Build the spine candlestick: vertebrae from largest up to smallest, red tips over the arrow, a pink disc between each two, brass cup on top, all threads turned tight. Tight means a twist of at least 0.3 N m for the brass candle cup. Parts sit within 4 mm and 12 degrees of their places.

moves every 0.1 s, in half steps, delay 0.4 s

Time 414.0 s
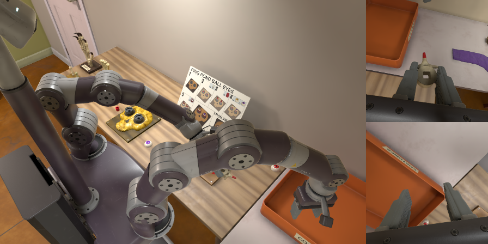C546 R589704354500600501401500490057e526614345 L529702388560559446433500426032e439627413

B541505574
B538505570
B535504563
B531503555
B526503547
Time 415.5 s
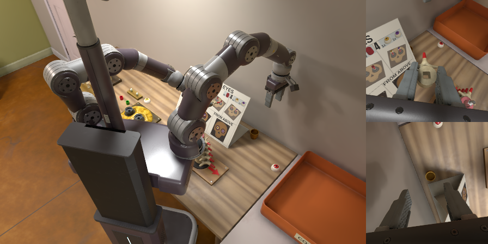C546 R592704477500600500420500440057e542614441 L523702475579559485481500402032e431627452

R486558500500496500500
R483578504500494500500
R480592509501492498500
R481600512501490498500
R480602513501490498500
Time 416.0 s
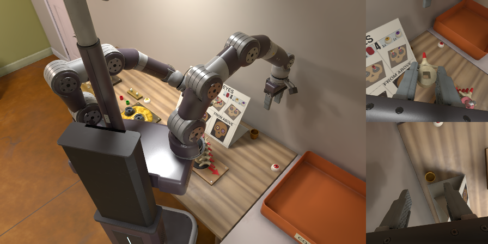C546 R591710478499600500421499439057e543616442 L523702476579559485481500402032e432627452

R482600517501492498500
R485590517501492498500
R488580516501494498500
R490560513501496498500
R492536509501496498500
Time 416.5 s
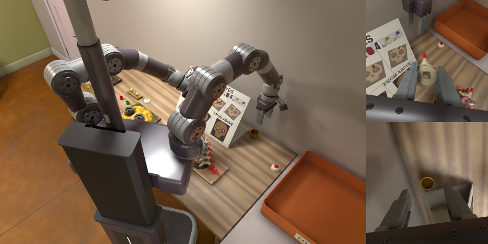C546 R586736481499600500426499433057e547629449 L523702476579559485481500402032e432627452

R495516504
hold
hold
hold
hold
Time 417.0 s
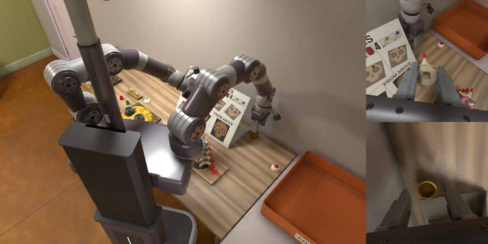C546 R584753485500600499429499429057e550643455 L523702476579559485481500402032e432627452

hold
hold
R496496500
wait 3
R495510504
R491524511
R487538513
